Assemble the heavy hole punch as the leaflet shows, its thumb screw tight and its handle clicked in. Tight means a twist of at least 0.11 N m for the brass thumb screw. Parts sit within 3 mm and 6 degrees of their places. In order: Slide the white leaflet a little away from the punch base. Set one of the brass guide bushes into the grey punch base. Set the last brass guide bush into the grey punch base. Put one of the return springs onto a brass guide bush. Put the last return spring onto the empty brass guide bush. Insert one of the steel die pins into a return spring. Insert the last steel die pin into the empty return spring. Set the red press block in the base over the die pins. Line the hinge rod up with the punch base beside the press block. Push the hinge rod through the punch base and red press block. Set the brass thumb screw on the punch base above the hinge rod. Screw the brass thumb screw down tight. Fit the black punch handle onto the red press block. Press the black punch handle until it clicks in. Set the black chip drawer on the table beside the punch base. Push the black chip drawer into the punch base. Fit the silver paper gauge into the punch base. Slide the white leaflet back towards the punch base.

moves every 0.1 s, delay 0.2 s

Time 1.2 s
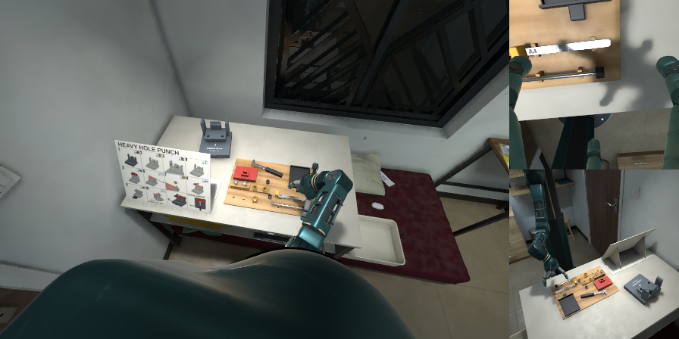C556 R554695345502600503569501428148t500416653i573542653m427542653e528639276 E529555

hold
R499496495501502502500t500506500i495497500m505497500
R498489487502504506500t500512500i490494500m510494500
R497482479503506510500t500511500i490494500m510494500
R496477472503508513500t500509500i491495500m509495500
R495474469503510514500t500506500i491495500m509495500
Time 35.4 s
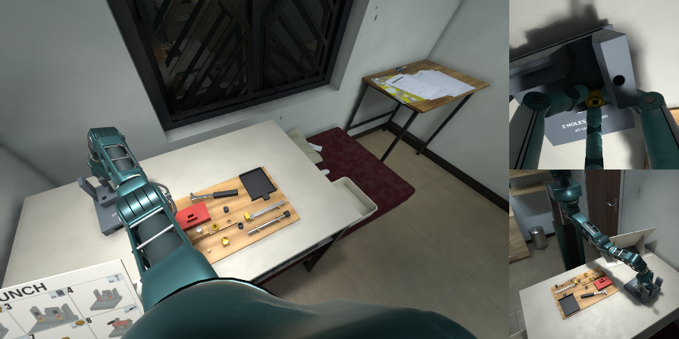C550 R382651357501600501598500479018t500484652i516509652m484509652e442597302 E474550

Rt500504498i493495497m506498498
R501500500t500499500i500500501m500500501
Rt500499500i501500500m499501500
R500500501t500499500i501501500m498501500
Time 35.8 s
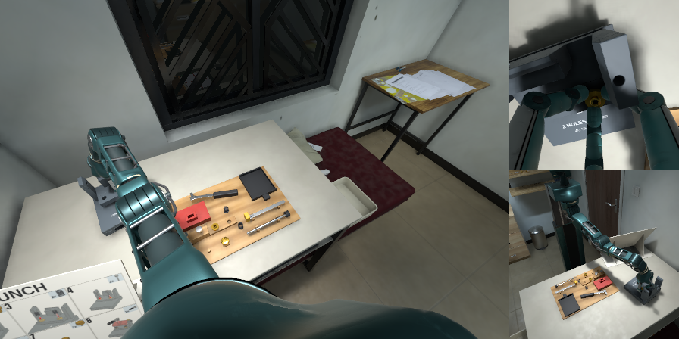C550 R383651357501600501598499479020t500482653i516509653m484509652e442597302 E474550

Rt500498499i502501499m498501499
Rt500496500i503502500m497502500
R500491500t500491500i506504499m494503500
R501479500t500494500i505503500m496502500
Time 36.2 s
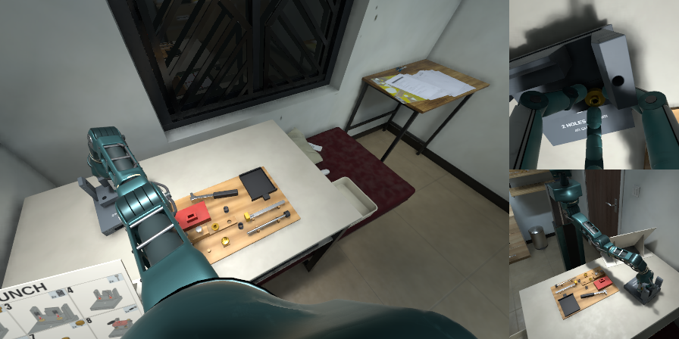C550 R383651357501600501598499479025t500480652i518510653m482511652e442597302 E474550

R511470502501500500500t500496500
R525468504501500499500
R537469507500500497500
R543471511500501496500m499500500
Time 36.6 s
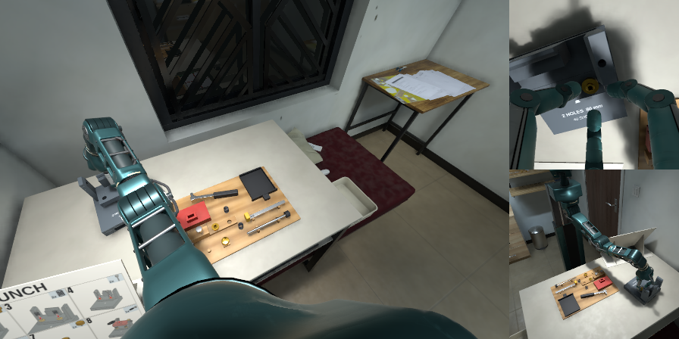C550 R388640358501600503598499479036t500474652i523513652m478513652e444599303 E474550

R547477515500502497500
R549484517500502497500
R551489520500503497500
R551493521500503497500
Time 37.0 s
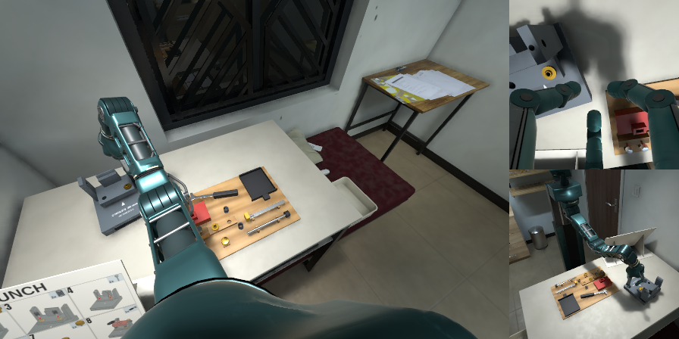C550 R407630364505600503597496477036t500474652i523513652m477513652e452601307 E474550

R551496521500504498500
R551498521501504498500
R551501520501504498500
R550502520500505498500
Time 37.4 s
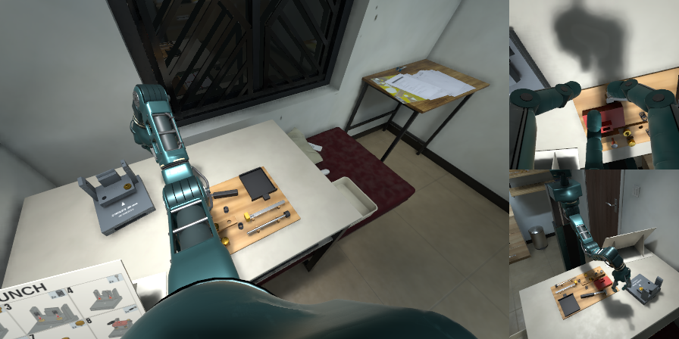C550 R429628372508600504596493471036t500474652i523513652m477513652e463602312 E474550

R551503519500505499500
R552503519500505499500
R552505517501506500500
R552505516501506500500
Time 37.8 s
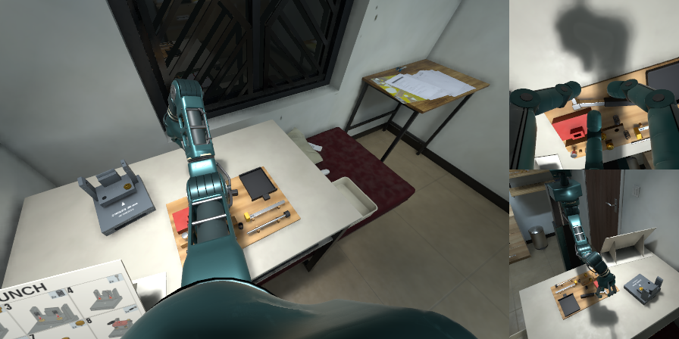C550 R451629380510599503593492465036t500474652i523513652m477513652e475603316 E474550

R553507514501506500500
R553506513500507500500
R553507511500507500500
R553507509501507500500
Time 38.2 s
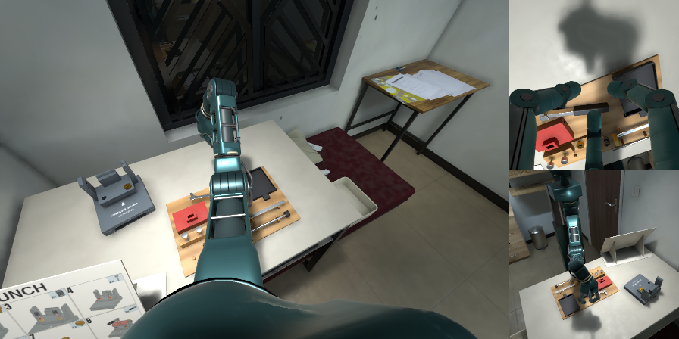C550 R473632386510599503589492456036t500474652i523513652m477513652e488603318 E474550

R554507507501508500500
R554507504501509500500
R554507502501509500500
R554508501501509500500
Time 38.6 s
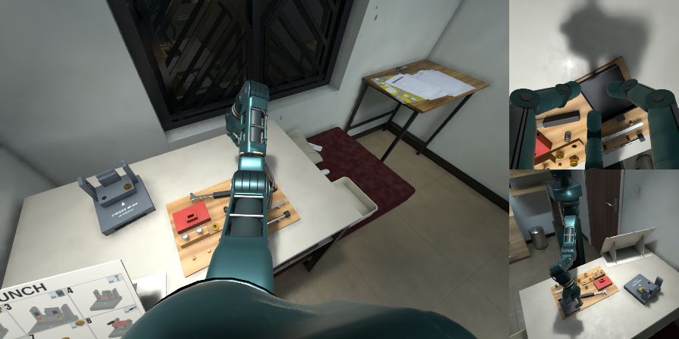C550 R496635389510599503584493446036t500474652i523513652m477513652e500603318 E474550

R554507499502509500500
R555506497502510500500
R554505494501511500500
R554505492501512500500
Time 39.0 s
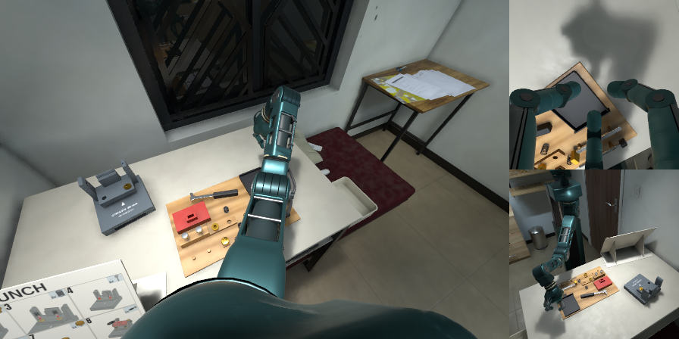C550 R519638389510599504575495435036t500474652i523513652m477513652e512604316 E474550

R553504489501513500500
R553503486501514500500
R552500483502515499500
R551498481502516499500
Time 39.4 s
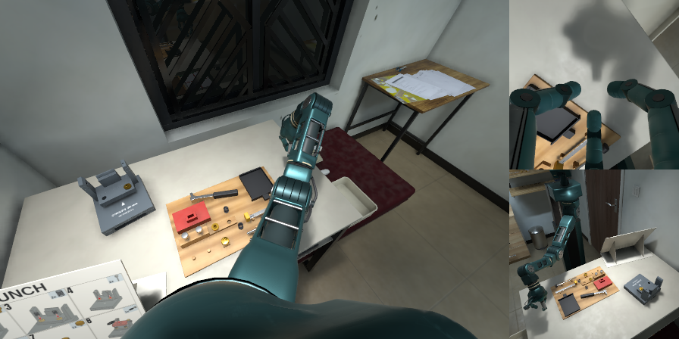C550 R542640384510599503562496421036t500474652i523513652m477513652e523604312 E474550

R546494479502517499500
R539490478502519499500
R530487478502519500500
R522485479502519500500
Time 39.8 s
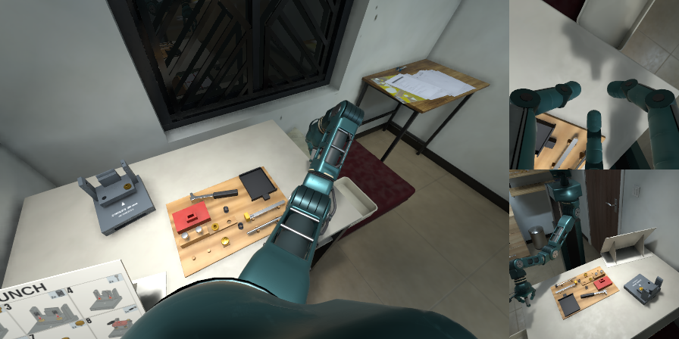C550 R562637376511599504540499408036t500474652i523513652m477513652e531607306 E474550

R513481480503519500500
R505480481503518500500
R501481484503515500500
R499485488502512501500
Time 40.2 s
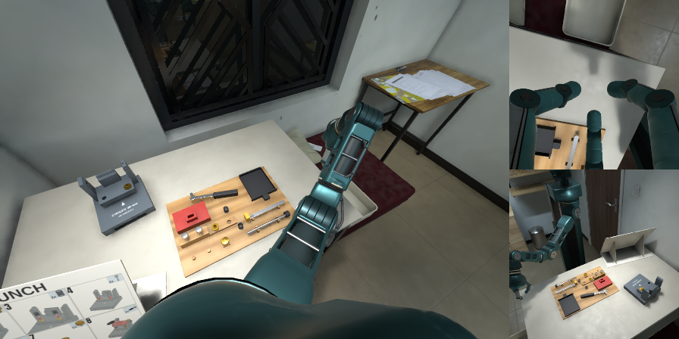C550 R568630367512599505513503401036t500474652i523513652m477513652e534611302 E474550

R499491493501507501500
R500497497500503500500
hold
hold
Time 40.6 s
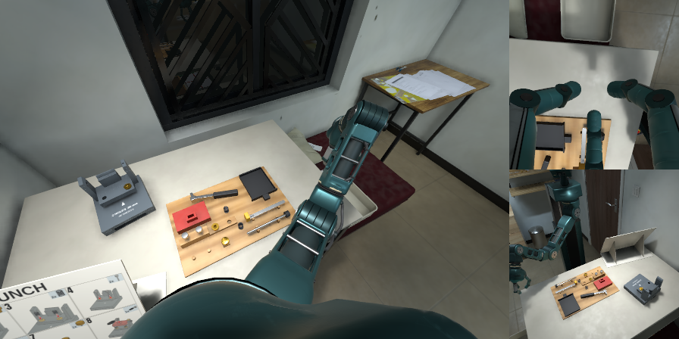C550 R568626363512599506501506400036t500474652i523513652m477513652e533612301 E474550

hold
R499497500
R500492500e500493500
R500486500e500486500
R500480500e500480500
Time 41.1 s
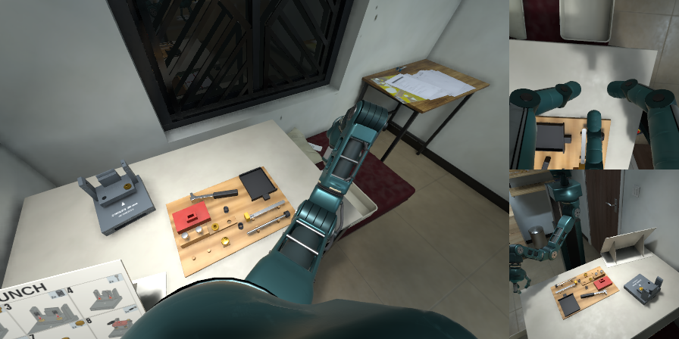C550 R568625363512599506501506400036t500474652i523513652m477513652e533611301 E474550

R500476500e501477501
R500473500e501475502
R500476500e501477501
R500478500e500479500
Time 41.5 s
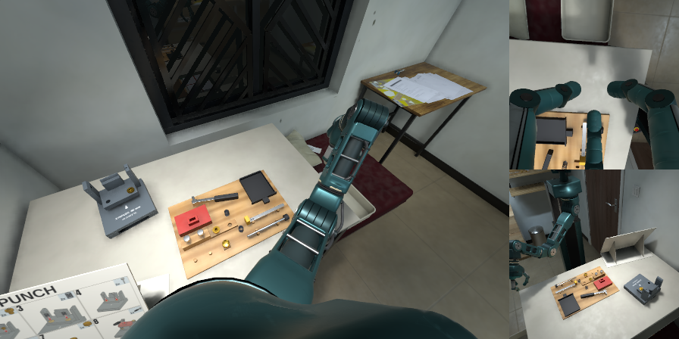C550 R568624364512599506501506400036t500474652i523513652m477513652e534610301 E474550

R499481500e500481499
R499480500e500480500
R500480500e500480500
R500481500e500480499
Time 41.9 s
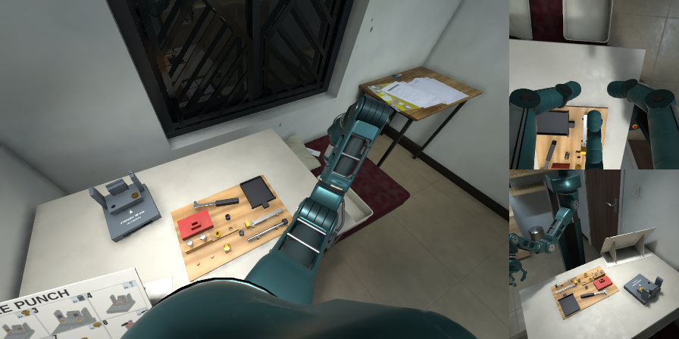C550 R568624364512599506501506400036t500474652i523513652m477513652e534610301 E474550

R500479500e500479499
R500478500e500478500
R500478500e500479500
R500480499e500480500
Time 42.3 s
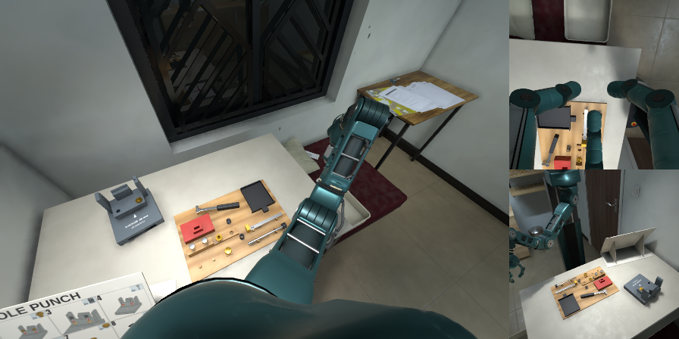C550 R568624364512599506501506400036t500474652i523513652m477513652e534610301 E474550

R500480499e500480500
R500481500e500481499
R500485500e499483498
R499491500e499489498
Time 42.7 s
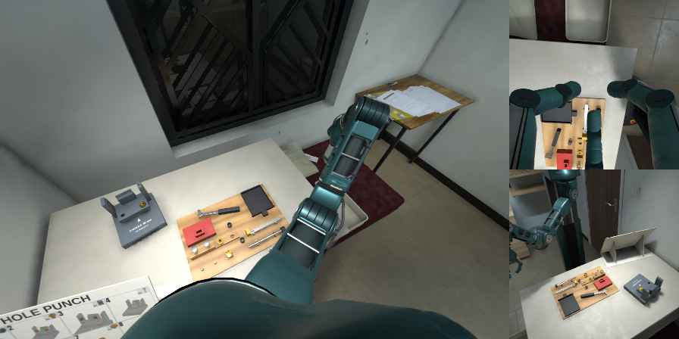C550 R568624363512599506501506400036t500474652i523513652m477513652e534610301 E474550

hold
hold
hold
hold
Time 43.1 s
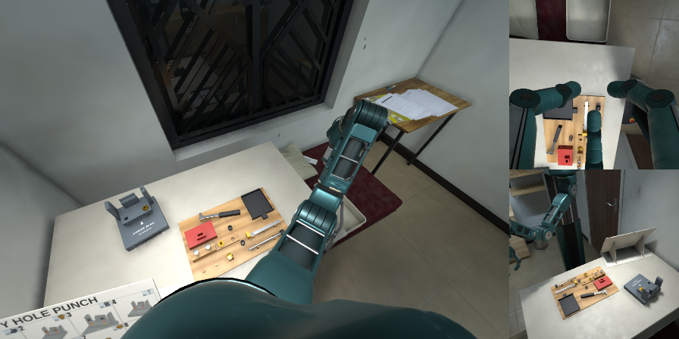C550 R568626363512599506501505400036t500474652i523513652m477513652e533612301 E474550

hold
B497500500
B485500500
B469500500
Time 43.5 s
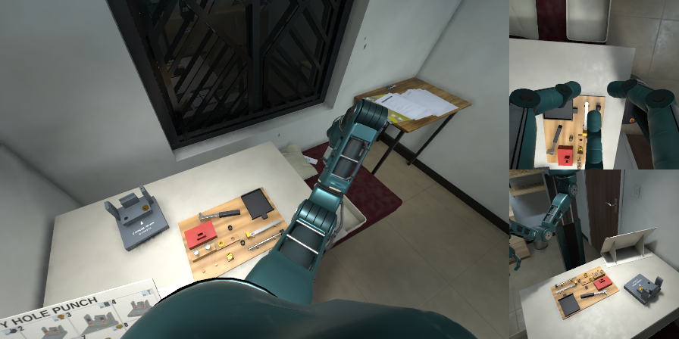C550 R568625363512599506501505400036t500474652i523513652m477513652e534612301 E474550

B456500500
B451500500
B453500500
B463500500
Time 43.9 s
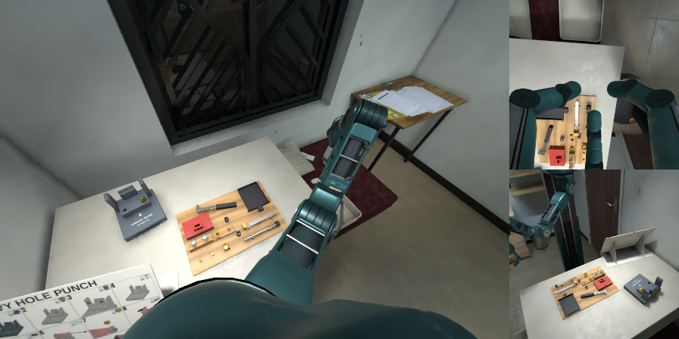C550 R568625364512599506501505400036t500474652i523513652m477513652e533612301 E474550

B480500501
B494500503
B500500508
B501500516
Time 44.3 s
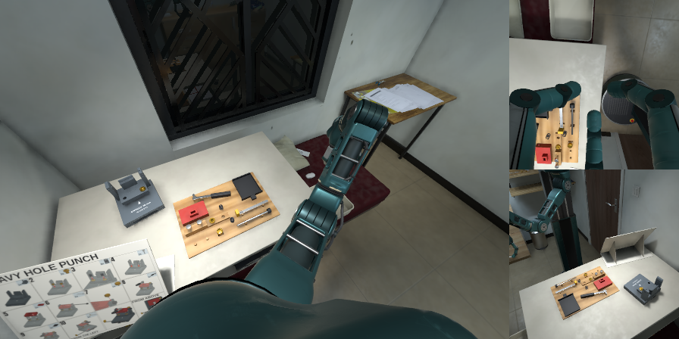C550 R568625364512599506502506400036t500474652i523513652m477513652e533612302 E474550

B501500525
B500500533
R500499498 B500500540
R498500501 B500500548
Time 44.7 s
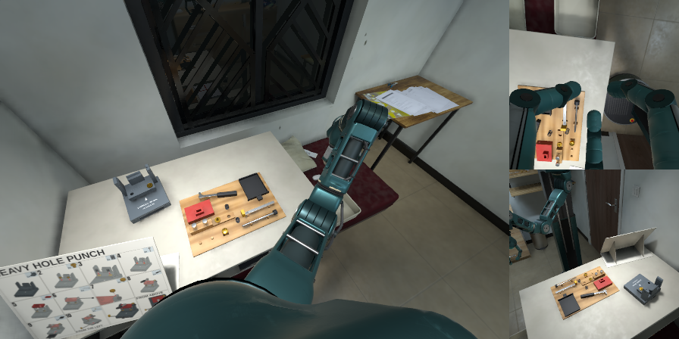C550 R568625364512599506501506400036t500474652i523513652m477513652e533612301 E474550

B500500555
B500500561
B500500566
R499499499 B500500571
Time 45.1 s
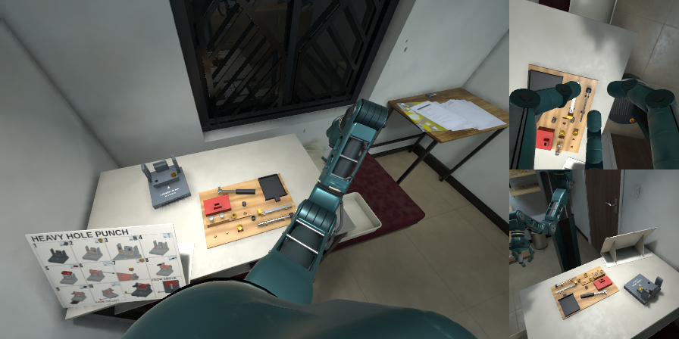C550 R568625363512599506501505400036t500474652i523513652m477513652e533612300 E474550

B500500575
B500500579
B500500581
B500500584
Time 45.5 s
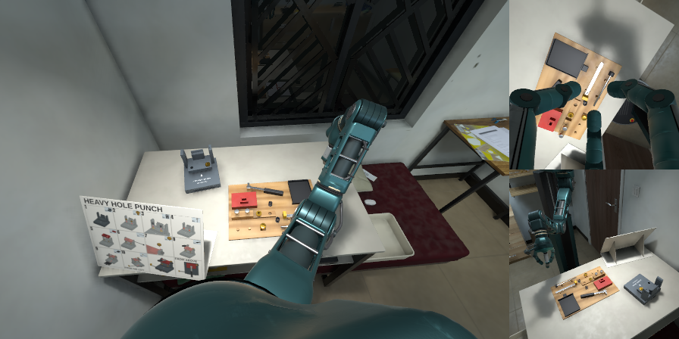C550 R567625364512599506501506400036t500474652i523513652m477513652e533612301 E474550

B500500585
B500500586
B500500585
B500500584
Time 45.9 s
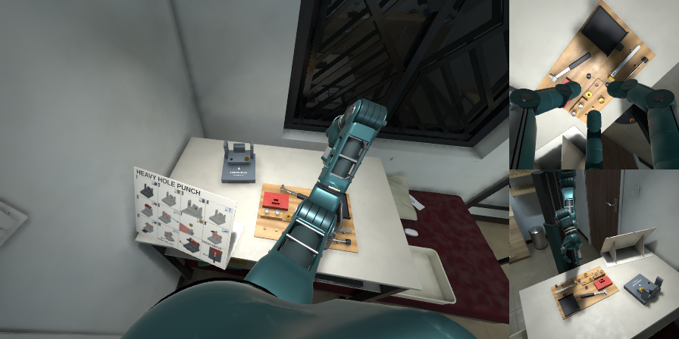C550 R567625364512599506501505400036t500474652i523513652m477513652e533612301 E474550

B500500582
B500500578
B500500575
B500500570
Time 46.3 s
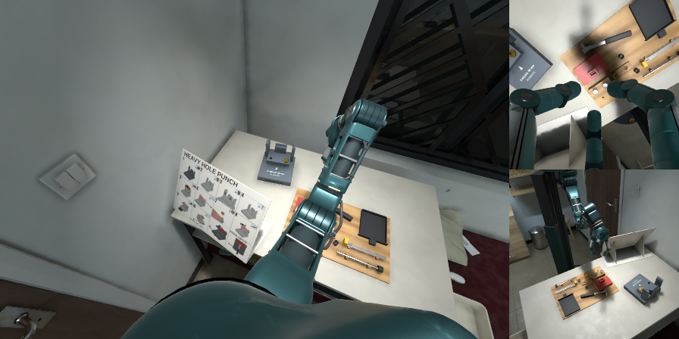C550 R567625364512599506501505400036t500474652i523513652m477513652e533612301 E474550

B500500566
B500500560
B500500553
R501500499 B500500546
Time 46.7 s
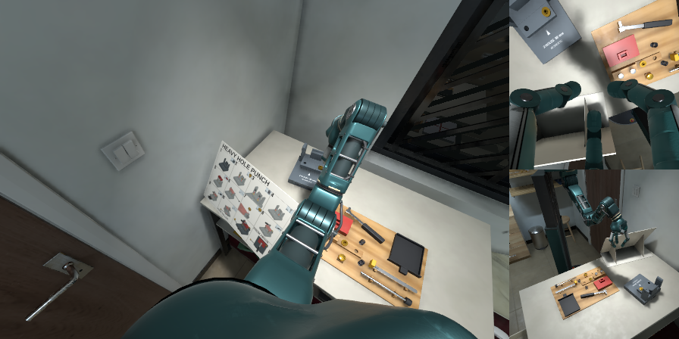C550 R567625364512599506501505400036t500474652i523513652m477513652e533612301 E474550

B500500539
B500500532
R501500500 B500500524
B500500515
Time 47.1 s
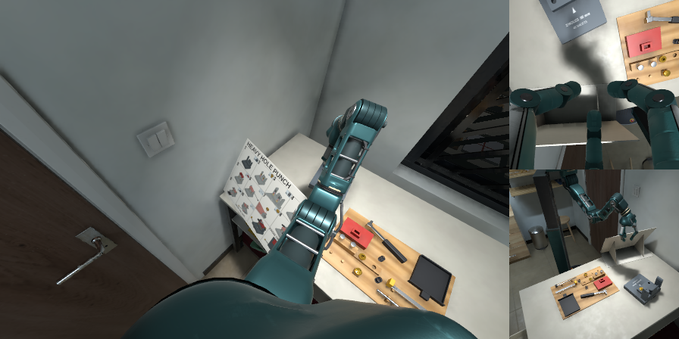C550 R568625364512599506501505400036t500474652i523513652m477513652e533612301 E474550

R501500499 B500500507
R501500499 B505500502
B516500500
B530500499
